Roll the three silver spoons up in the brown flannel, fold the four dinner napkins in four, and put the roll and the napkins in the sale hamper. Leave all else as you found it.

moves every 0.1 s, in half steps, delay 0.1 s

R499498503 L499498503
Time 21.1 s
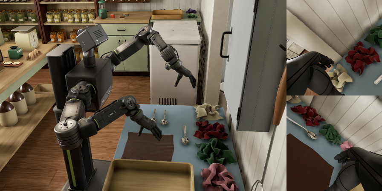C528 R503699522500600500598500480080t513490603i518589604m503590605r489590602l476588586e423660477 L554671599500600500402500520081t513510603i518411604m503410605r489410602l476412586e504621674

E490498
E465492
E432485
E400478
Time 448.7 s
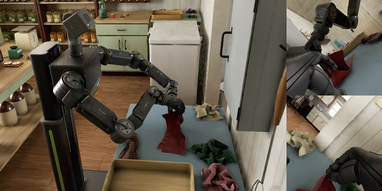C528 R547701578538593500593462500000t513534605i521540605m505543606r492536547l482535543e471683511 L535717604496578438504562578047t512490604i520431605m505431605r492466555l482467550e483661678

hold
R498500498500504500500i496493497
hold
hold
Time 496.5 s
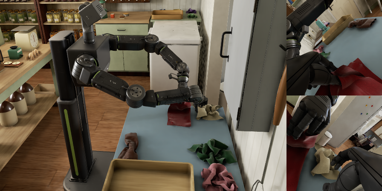C528 R575703590509598516551482584039t512513604i520565605m505565605r492534555l482533550e487661553 L551705611498599484511516598000t514467606i522457606m507457607r491464547l482465543e510640694

R522504483500508500500 L490514453520500497500
L492510471i496510496
hold
hold
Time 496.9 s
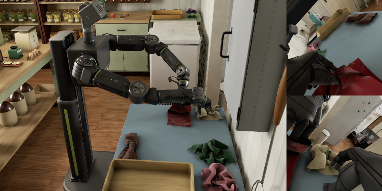C528 R578704587510598516554482582039t512513604i520565605m505565605r492534555l482533550e490658558 L550707605499600494511506599000t514467606i522457606m507457607r491464547l482465543e511638683

L498498500
L498498500
hold
hold
hold
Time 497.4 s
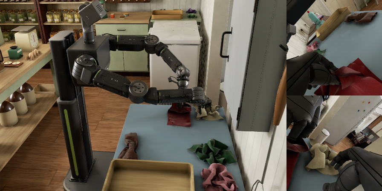C528 R579704587510598515554482582039t512513604i520565605m505565605r492534555l482533550e490658558 L550708604499600495511505599000t514467606i523457606m507457607r491464547l482465543e511637682

L498500502
R492496503
hold
hold
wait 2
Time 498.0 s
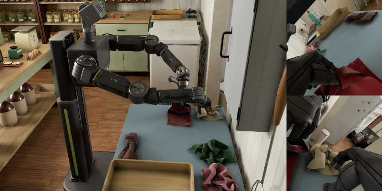C528 R578704587510598515554482582039t512513604i520565605m505565605r492534555l482533550e490658558 L550708604499600495511505599000t514467606i523457606m507457607r491464547l482465543e511638682

R488494483498504500500t500501500m500499500 L495506493504500499500
R479490464498506500500t500502500i500498500m500498500 L492512485508500499500
R470486439498512500500t500505500e466508428 L488520473512500498500
R462482424500516500500t500502500m500498500 L485524466516500496500
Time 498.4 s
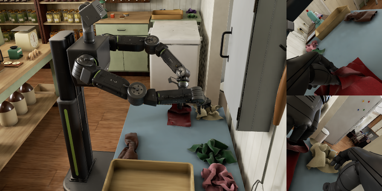C528 R577703584510598514556483581037t512514604i520565605m505564605r492534555l482533550e488659555 L549709603499600497511503599000t514467606i523457606m507457607r491464547l482465543e511638681

R457480417500518500500t500503500m500498500 L485528462518500496500
R453482417500520500500t501507499i499496500m500496499r500500498l500500498 L483532464518500496500
R449486422500520500500t500501500i500499500m500499500r500499500l501500500 L486534468516498498500
R448488428500522500500t500505499i500497500m500497499r500500499l500500499 L486538472516500498500e483532444
